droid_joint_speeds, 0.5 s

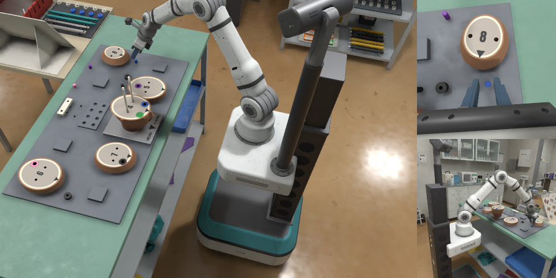R joints 26 36 96 28 26 -49, 668 -246 67, 45 1 -89, 1 -100 -1, 26. Torso joints 415. Base. Camera 4 1051 1293, 14 -59 -79, -96 -26 3

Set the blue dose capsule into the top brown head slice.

[0.00, 0.08, 0.03, 0.09, -0.11, -0.11, 0.76, 0.000, 0.000, 0.000, 0.000]
